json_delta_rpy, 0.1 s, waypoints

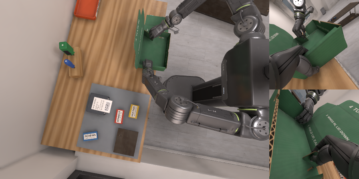R 459 -318 857, 39 6 -92, 69 64 33, 0, tips 7 27 104, 15 35 102, 5 39 50, -9 37 47, -18 35 43. L 466 -120 841, 0 -5 -100, 6 100 -5, 13, tips 13 -27 103, 18 -52 104, 4 -54 104, -10 -66 102, -23 -53 92. Base. Camera 564 171 1865, -1 -13 -99, -100 -6 2

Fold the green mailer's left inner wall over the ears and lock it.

{"right": {"position": {"x": -0.5, "y": 6.4, "z": -12.3}, "rotation": {"roll": 1.0, "pitch": 1.3, "yaw": 0.9}, "thumb": {"thumb_x": 11.2, "thumb_y": 39.2, "thumb_z": -22.9}, "index": {"index_x": 6.9, "index_y": -27.2, "index_z": -22.6}, "middle": {"middle_x": 0.0, "middle_y": -1.2, "middle_z": 3.1}, "ring": {"ring_x": -0.1, "ring_y": -0.6, "ring_z": 0.1}, "little": {"little_x": 0.3, "little_y": -1.0, "little_z": 0.0}}, "left": {"position": {"x": 0.3, "y": 0.4, "z": -0.3}, "rotation": {"roll": -1.5, "pitch": 0.4, "yaw": -2.0}, "grip": 0.00, "thumb": {"thumb_x": 1.0, "thumb_y": -16.0, "thumb_z": -6.0}, "index": {"index_x": -1.0, "index_y": 10.0, "index_z": -3.0}, "middle": {"middle_x": 0.0, "middle_y": 3.4, "middle_z": 0.0}, "ring": {"ring_x": 0.0, "ring_y": 2.5, "ring_z": 0.0}, "little": {"little_x": 0.0, "little_y": 2.0, "little_z": 0.0}}, "base": {"forward": -0.1, "left": -0.3, "turn_left": 0.0}}
